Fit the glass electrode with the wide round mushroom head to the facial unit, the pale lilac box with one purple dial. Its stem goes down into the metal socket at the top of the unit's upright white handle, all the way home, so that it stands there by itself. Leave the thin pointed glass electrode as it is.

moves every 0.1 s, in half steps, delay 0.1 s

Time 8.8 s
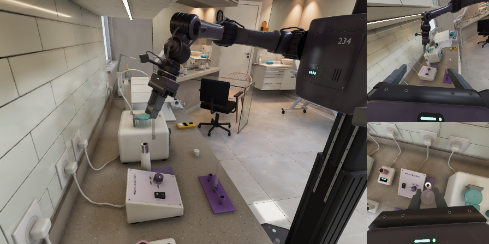C523 R477560396463590478449500586032e546495472 L561526309440520577576543548110e665471291

hold
hold
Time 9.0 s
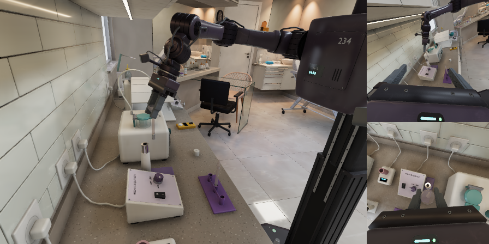C523 R477560396462590478449500586032e546496472 L561526309440520577576543548110e665471291

hold
hold
hold
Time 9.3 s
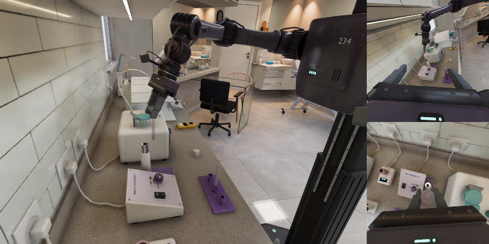C523 R477560396462590478449500586032e546496472 L561526309440520577576543548110e665471291

hold
R494498497
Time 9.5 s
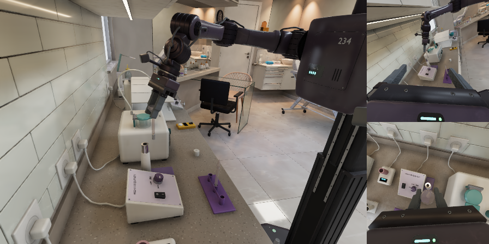C523 R477560396462590478449500586032e546496472 L561526309440520577576543548110e665471291

R485498490
R479500486
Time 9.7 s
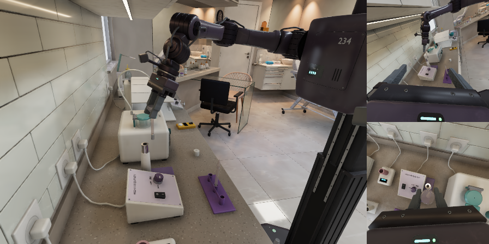C523 R475560395462590477449500586032e546495470 L561526309440520577576543548110e665471291

R479500488
R483502492
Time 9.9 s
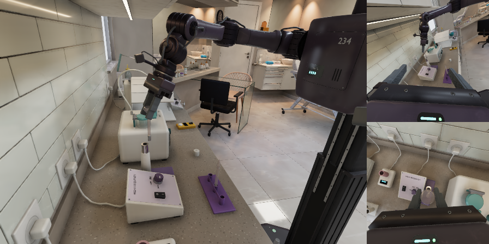C523 R472560393462590478449500586032e546495466 L561527308440520577576543548110e665471291

R489502495
R494502497
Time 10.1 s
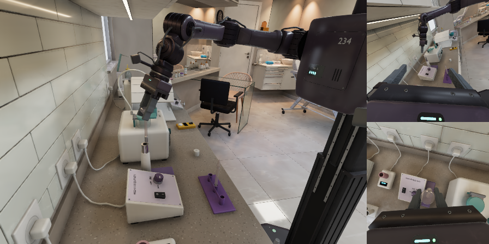C523 R470561392462590478449500586032e546496464 L561527308440520577576543548110e665471291

R498502500
R500502502
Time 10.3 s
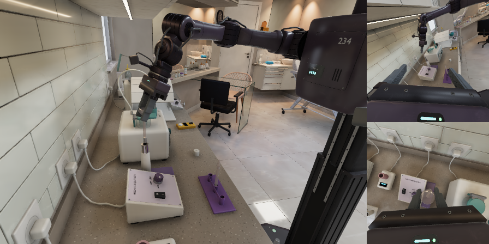C523 R470561392462590478449500586032e546496463 L561526309440520577576543548110e665471291

hold
hold
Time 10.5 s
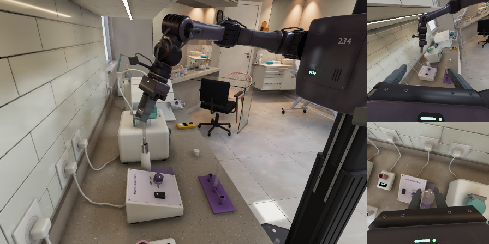C523 R470561392462590478449500586032e546496463 L561526309440520577576543548110e665471291

hold
R504506502
R504514504
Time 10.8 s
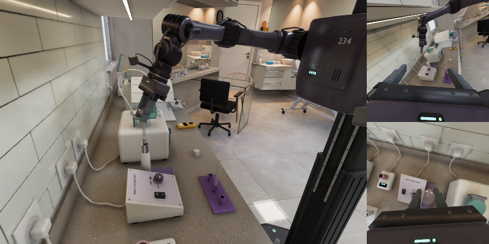C523 R470562392462590478449500586032e546496462 L561526309440520577576543548110e665471291

R504512504
hold
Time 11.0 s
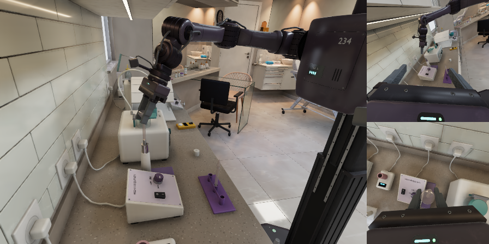C523 R470564392462590478449500586032e546497463 L561526309440520577576543548110e665471291

hold
hold
R504508504
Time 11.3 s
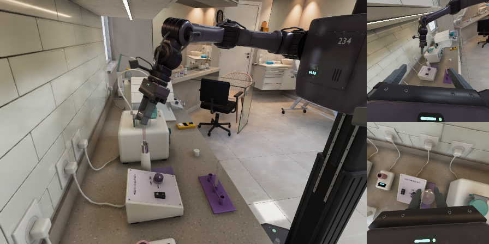C523 R470564392462590478449500586032e546497463 L561526309440520577576543548110e665471291

R504520504
R502526504
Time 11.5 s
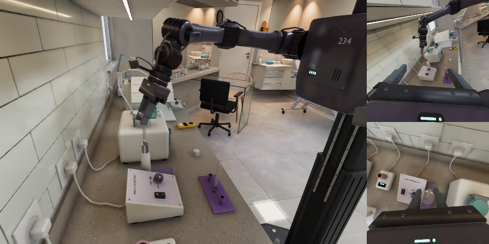C523 R470565392462590478449500586032e546498463 L561526309440520577576543548110e665471291

R502522502
R504518502
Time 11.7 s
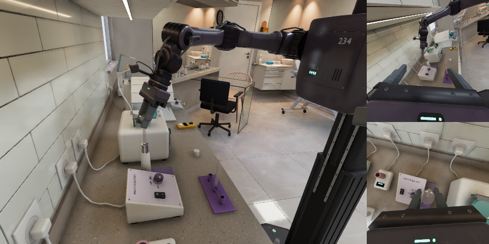C523 R470568392462590478449500586032e546500463 L561526309440520577576543548110e665471291

R504512502
R504506504
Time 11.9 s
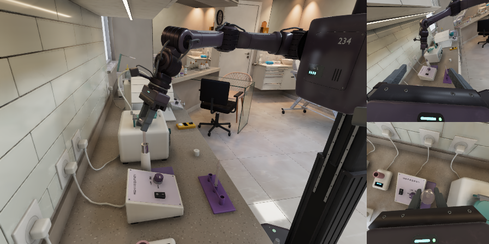C523 R470570392462590478449500586032e546500463 L561526309440520577576543548110e665471291

R504506504
hold
